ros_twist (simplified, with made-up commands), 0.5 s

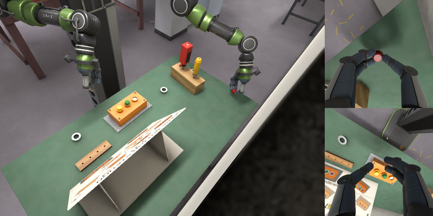R 223 -237 1032, 0 0 -100, -57 82 0, 24, tips 0 -21 145, 12 20 147, -12 20 147. L 630 310 900, 0 0 -100, 76 -65 0, 14, tips 0 15 145, 12 -15 146, -12 -15 146. Base. Camera 777 -469 1604, -38 48 -79, 73 68 6

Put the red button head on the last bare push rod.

right_twist: {linear: {x: -0.001, y: -0.001, z: 0.000}, angular: {x: 0.00, y: 0.00, z: 0.00}}
right_gripper: {position: 0.024}
right_thumb: {thumb_x: 0.000, thumb_y: 0.000, thumb_z: 0.000}
right_index: {index_x: 0.000, index_y: 0.000, index_z: 0.000}
right_middle: {middle_x: 0.000, middle_y: 0.000, middle_z: 0.000}
left_twist: {linear: {x: -0.155, y: -0.221, z: 0.034}, angular: {x: 0.02, y: 0.00, z: -0.92}}
left_gripper: {position: 0.000}
left_thumb: {thumb_x: 0.000, thumb_y: 0.000, thumb_z: 0.000}
left_index: {index_x: 0.000, index_y: 0.000, index_z: 0.000}
left_middle: {middle_x: 0.000, middle_y: 0.000, middle_z: 0.000}
cmd_vel: {linear: {x: 0.000, y: 0.000}, angular: {z: 0.000}}
